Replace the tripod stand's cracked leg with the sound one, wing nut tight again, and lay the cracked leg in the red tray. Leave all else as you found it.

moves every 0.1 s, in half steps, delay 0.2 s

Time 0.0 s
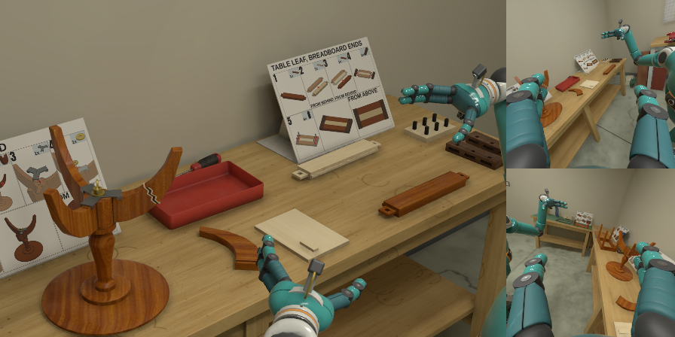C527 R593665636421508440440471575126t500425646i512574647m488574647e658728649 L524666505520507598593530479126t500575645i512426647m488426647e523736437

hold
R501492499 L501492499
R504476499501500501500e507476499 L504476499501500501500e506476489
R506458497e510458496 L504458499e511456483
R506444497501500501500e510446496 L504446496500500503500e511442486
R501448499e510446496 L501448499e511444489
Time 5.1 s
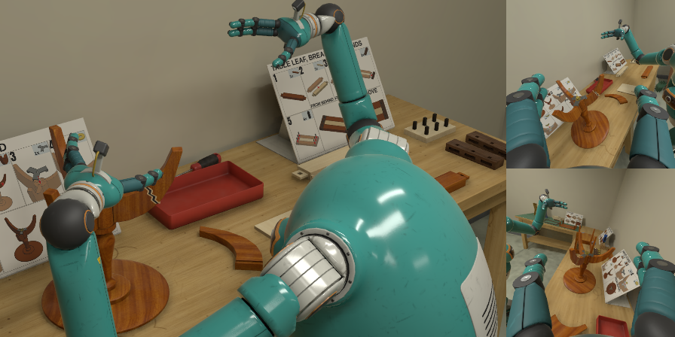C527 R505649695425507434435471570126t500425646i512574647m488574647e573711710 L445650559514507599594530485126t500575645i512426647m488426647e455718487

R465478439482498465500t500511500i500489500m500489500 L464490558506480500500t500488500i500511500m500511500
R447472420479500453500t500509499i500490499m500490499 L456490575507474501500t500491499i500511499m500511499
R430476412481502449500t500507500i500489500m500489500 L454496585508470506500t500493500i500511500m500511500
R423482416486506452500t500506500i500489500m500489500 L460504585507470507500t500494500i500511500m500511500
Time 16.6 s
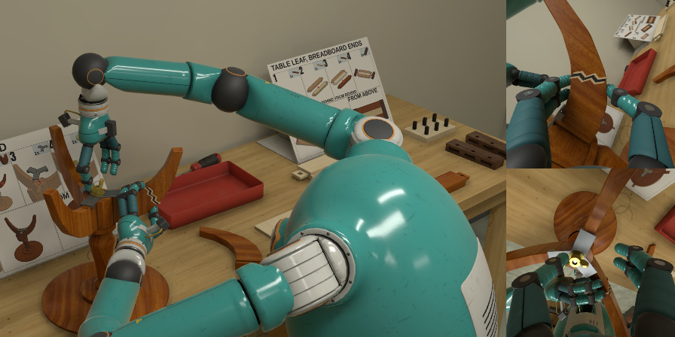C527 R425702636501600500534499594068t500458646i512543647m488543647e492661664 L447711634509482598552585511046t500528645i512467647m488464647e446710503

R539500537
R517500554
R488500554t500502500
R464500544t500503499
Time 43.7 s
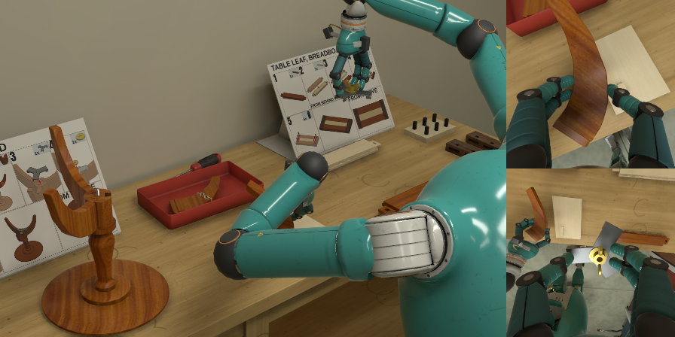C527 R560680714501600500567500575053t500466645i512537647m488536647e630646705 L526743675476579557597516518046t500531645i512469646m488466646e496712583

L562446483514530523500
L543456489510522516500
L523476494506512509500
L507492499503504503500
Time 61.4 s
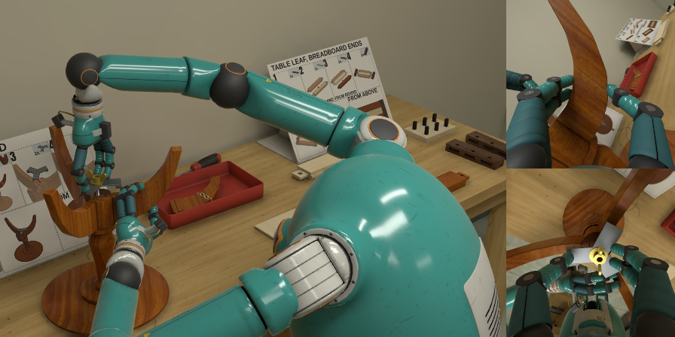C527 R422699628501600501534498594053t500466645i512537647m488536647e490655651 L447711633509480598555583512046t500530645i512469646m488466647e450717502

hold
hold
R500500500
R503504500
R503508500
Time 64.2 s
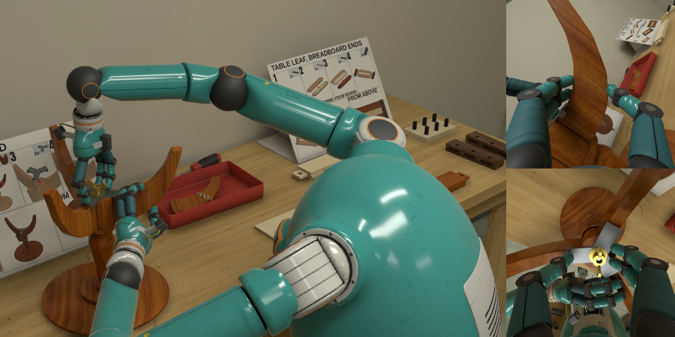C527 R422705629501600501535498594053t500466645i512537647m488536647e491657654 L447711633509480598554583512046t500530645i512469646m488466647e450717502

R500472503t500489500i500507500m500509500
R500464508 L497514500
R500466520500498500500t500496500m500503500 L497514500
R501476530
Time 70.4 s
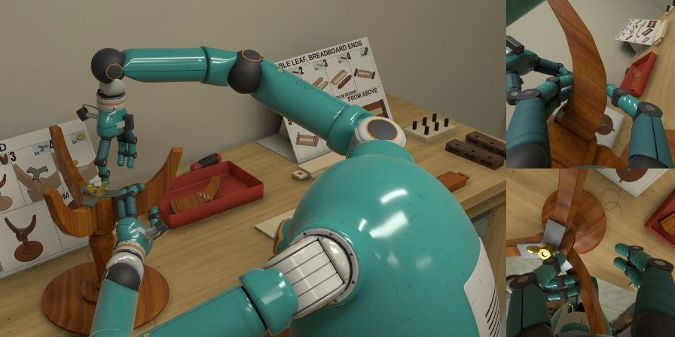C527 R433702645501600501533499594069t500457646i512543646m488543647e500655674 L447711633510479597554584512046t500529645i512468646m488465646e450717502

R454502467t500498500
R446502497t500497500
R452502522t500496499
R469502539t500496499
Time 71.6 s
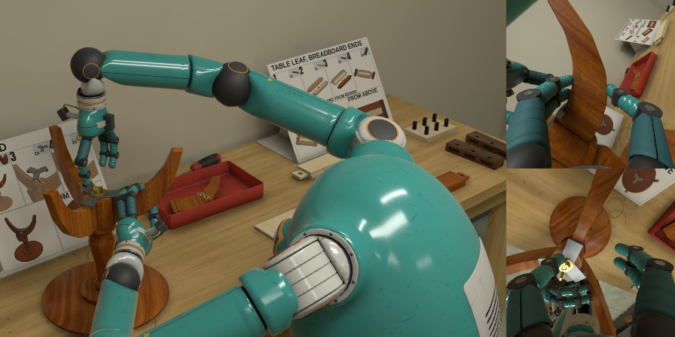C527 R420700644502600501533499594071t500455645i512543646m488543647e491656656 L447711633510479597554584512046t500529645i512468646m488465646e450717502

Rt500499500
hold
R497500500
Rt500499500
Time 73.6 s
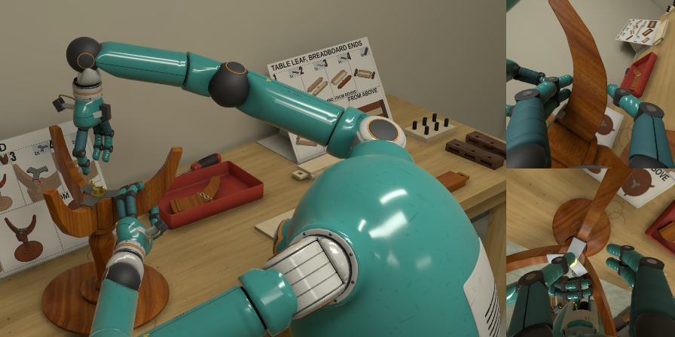C527 R420695643501600501522499597038t500472646i512527647m488528647e491655654 L447711633510479597554583512052t500533645i512466647m488462647e450717502

R506496475500410500500t500510497i500493498m500492498 L496508467t500509500i500494500m500497500
R506492475500410500500t500502500i500499500m500499500 L495512449m500501500
R504494476500412500500t500508498i500493499m500493499 L495514438t500501500
R504494476500412500500t500498501i500500501m500499501 L493512442
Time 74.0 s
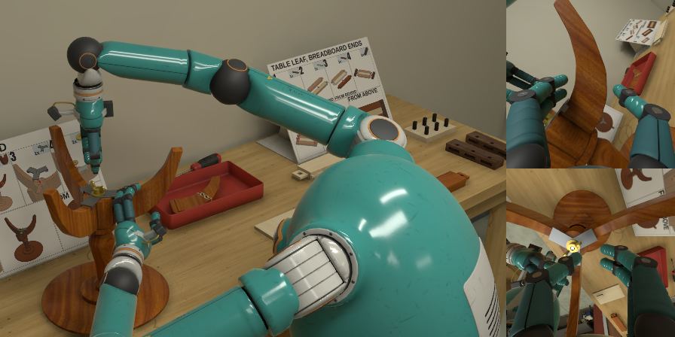C527 R421694638501600501459500591021t500482644i512520645m488519646e492653654 L446712627509479597554583512068t500543645i512459647m488457647e451715496

R506494477500410500500t500503500i500498500m500498500 L496510456
R507494476500410500500t500497502i500501501m500501501 L497506477
R506494477500414500500t500498501e500492494
R504502482500430500500
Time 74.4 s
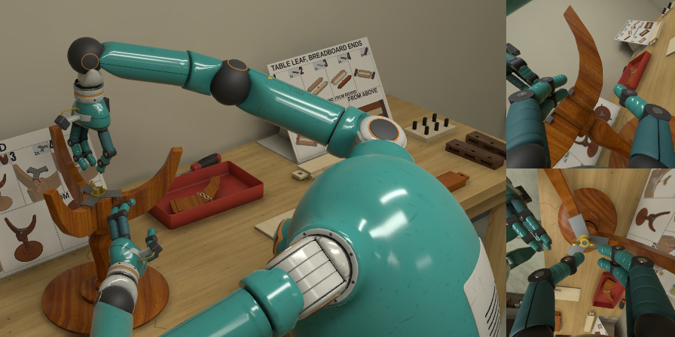C527 R422692633500600501411500546018t500483645i512518646m488518646e491653653 L445714617509479597554583512068t500543645i512458647m488458647e454712488

R503510486500450500500
R500524494501474499500
R499530499500490500500
R500524500
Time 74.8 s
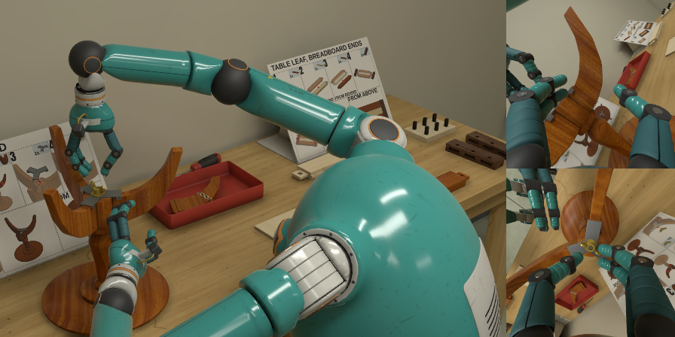C527 R423694630500600501400500509021t500481645i512519647m488519647e491654653 L445714617510479597554583512068t500543645i512458647m488458647e454712488

hold
hold
hold
hold
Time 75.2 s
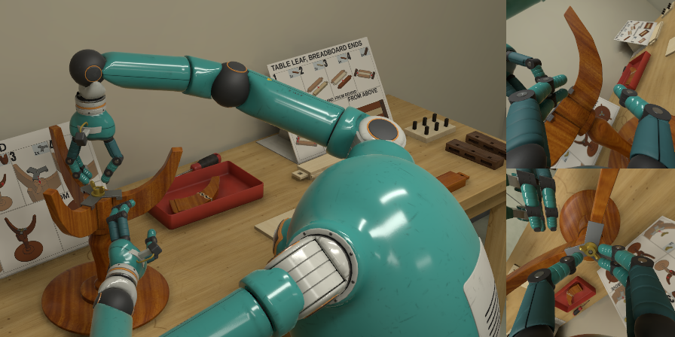C527 R423697630500600501400500508021t500481645i512519647m488519647e491655655 L445714617510479597554583512068t500543645i512458647m488458647e454712488

hold
hold
hold
R501500499
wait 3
R500504500500472497500
R501508499500446497500
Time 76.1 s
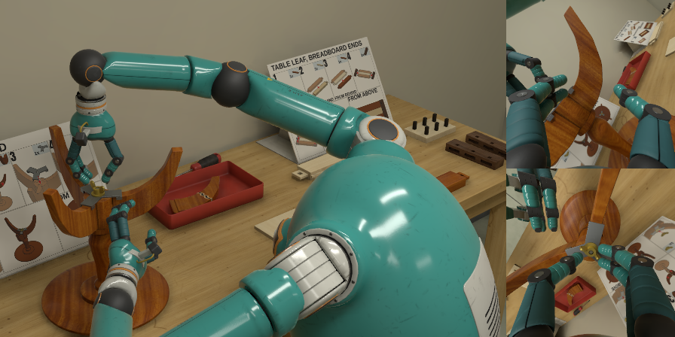C527 R423697630500600501400500508021t500481645i512519647m488519647e491655655 L445714617510479597554583512068t500543645i512458647m488458647e454712488

R501514499501448499500
R501516501501464499500
R500520500500480500500
R500520500500496500500
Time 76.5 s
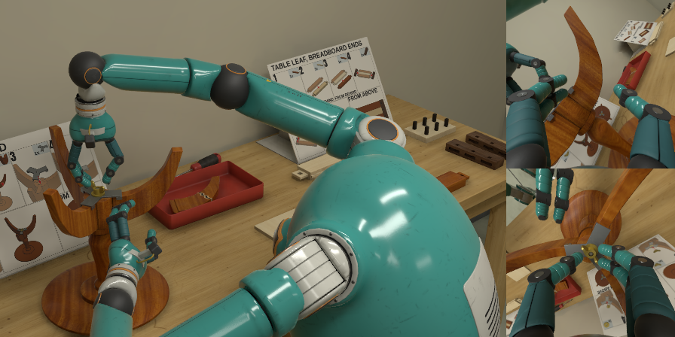C527 R424699630502600501403502477021t500481645i512519647m488519647e491657655 L445714617510479597554583512068t500543645i512458647m488458647e454712488

R500514500500522500500
R499508499500538500500e501496499
R499504499500528500500
R500500500500512500500
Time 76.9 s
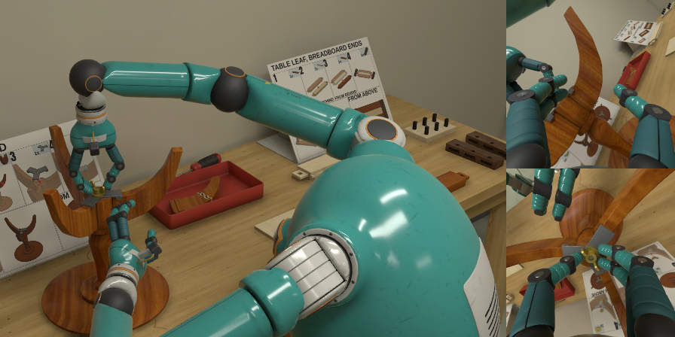C527 R424703630502600501402502482021t500481645i512519647m488519647e491658656 L445714617510479597554583512068t500543645i512458647m488458647e454712488

hold
hold
R497500500500516500500
R497500500500532500500
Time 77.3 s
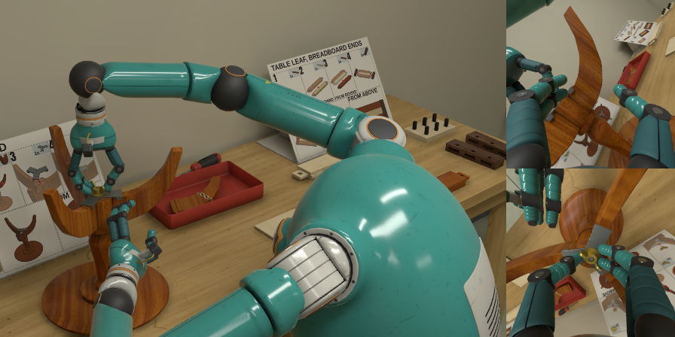C527 R424703630502600501400502491022t500480646i512519647m488519647e491658656 L445714617510479597554583512068t500543645i512458647m488458647e454712488

R497500500500540500500
R497500500500540500500
R497500500500540500500
R499500501500540500500
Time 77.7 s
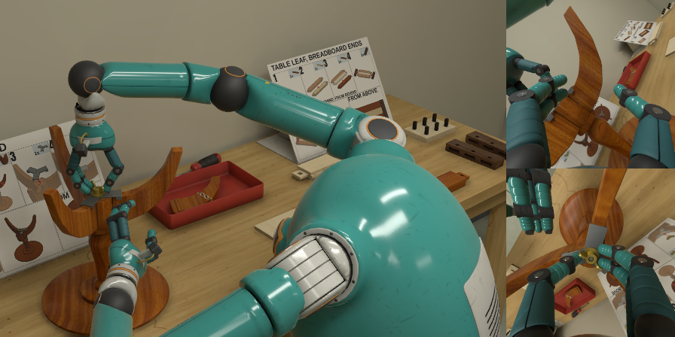C527 R423703630502600501401502514023t500480646i512519647m488519647e491658655 L445714617510479597554583512068t500543645i512458647m488458647e454712488

R499500501500540500500
R499500501500540500500t500502499m500498499
R499500501500540500500
R499500501500540500500
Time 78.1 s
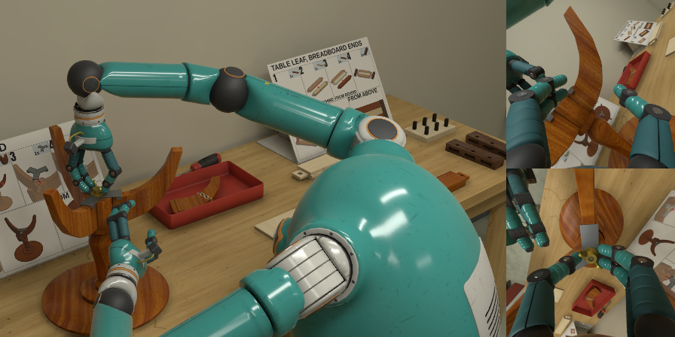C527 R423703630502600501409502542023t500479646i512519647m488520647e490658655 L445714617510479597554583512068t500543645i512458647m488458647e454712488

R499500501500540500500e501492499
R499500501500540500500t500503500m500497499
R497500503500540500500
R497500503500538500500t500503499i500498499
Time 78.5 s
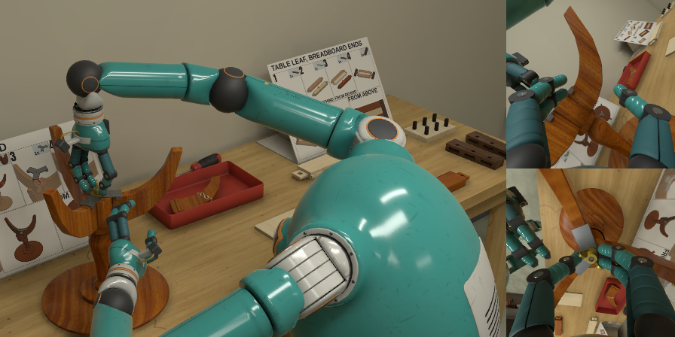C527 R422703630502600501425501566023t500479645i512519647m488520647e491657655 L445714617510479597554583512068t500543645i512458647m488458647e454712488

R499500501500530500500t500506498i500496499m500495499
R499500501500520500500
R499500501500516500500t500505498m500496499
R499500501500514500500i500499500
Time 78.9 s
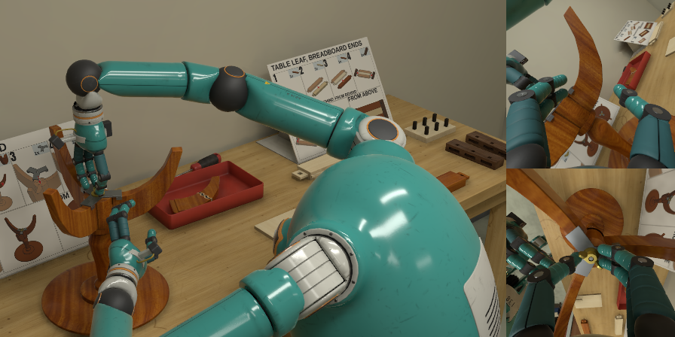C527 R422703630502600500443501582022t500480646i512517646m488520647e490657654 L445714617510479597554583512068t500543645i512458647m488458647e454712488

R499500501501514501500t500504499i500501500m500497499
R499500501500514500500t500503499
R500500503500516500500
R500500500500498500500m500497499
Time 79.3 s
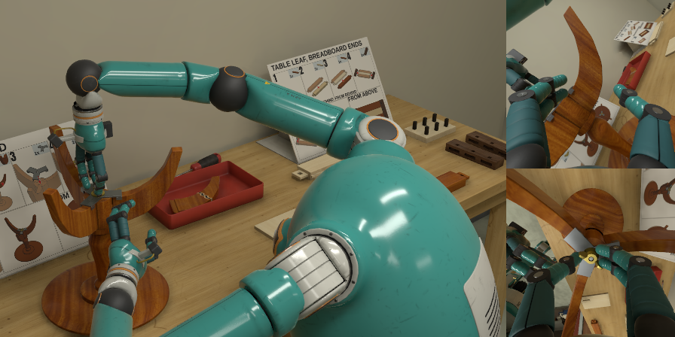C527 R422703630502600500451500587022t500479646i512516646m488520647e490657655 L445714617510479597554583512068t500543645i512458647m488458647e454712488

hold
R500500500500498500500
hold
hold
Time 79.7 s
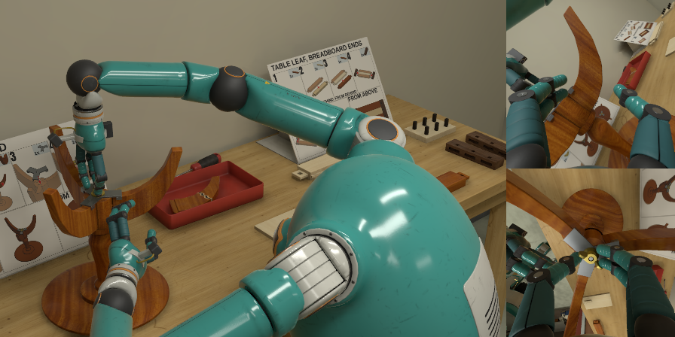C527 R422703630502600500451501587022t500479646i512517646m488520647e491658655 L445714617510479597554583512068t500543645i512458647m488458647e454712488

R500498500500488500500t500504499i500499500m500497499
R501494499501474501500
R501484499501472501500t500501500m500499500
R500472497500476500500t500498500i500501500m500502500
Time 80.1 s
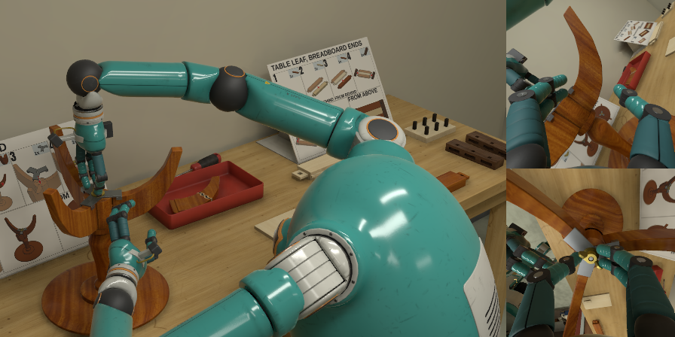C527 R422703630502600500446501584021t500480645i512516646m488519647e491657655 L445714617510479597554583512068t500543645i512458647m488458647e454712488

R500454497500484500500t500496500i500503500m500504500
R500436497t500491500i500510500m500509500
R501428499500498500500t500492500i500511501m500508500
R500432497501496499500
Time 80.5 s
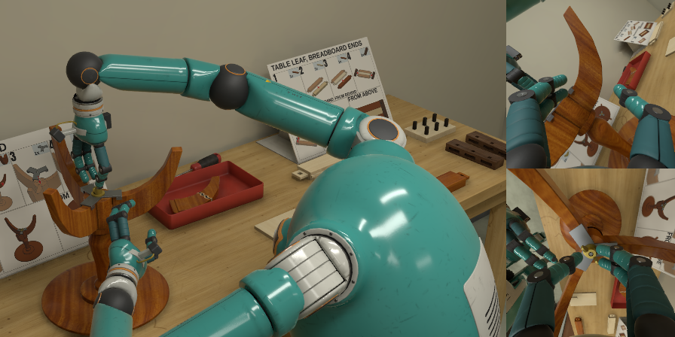C527 R422695630501600501434500575024t500478645i512517646m488521646e491653651 L445714617510479597554583512068t500543645i512458647m488458647e454712488

R499446499t500497500
R497460500
R501470501500500500500e499494414
R504482499i500501500e500498438
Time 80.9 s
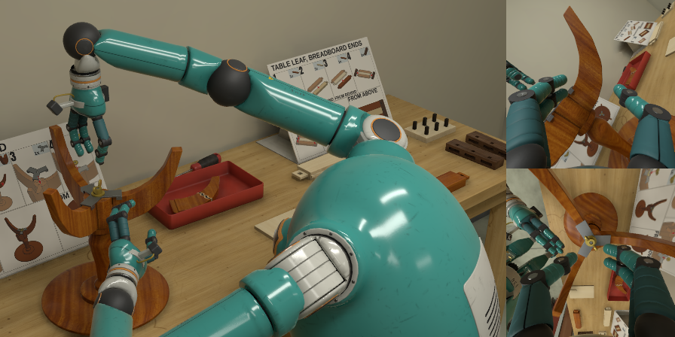C527 R422682630502600501433500574039t500471645i512527647m488528647e491648636 L445714617510479597554583513068t500543645i512458647m488458647e454712488

Re502500473
hold
hold
R500500500
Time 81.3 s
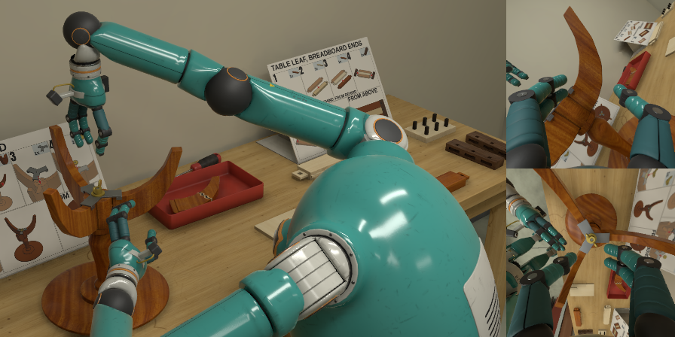C527 R422678630501600501433500574040t500471645i512528647m488528647e491648628 L445714617510479597554583513068t500543645i512458647m488458647e454712488

hold
hold
hold
hold
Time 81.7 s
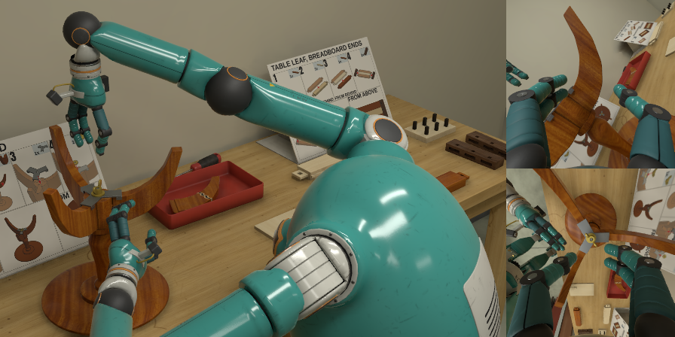C527 R422678630501600501433500574040t500471645i512528647m488528647e491648628 L445714617510479597554583512068t500543645i512458647m488458647e454712488

hold
hold
hold
hold
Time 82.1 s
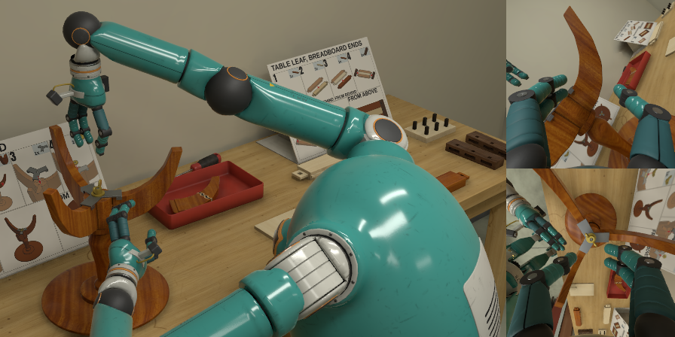C527 R422678630501600501433500574040t500471645i512528647m488528647e491648628 L445714617510479597554583512068t500543645i512458647m488458647e454712488

done
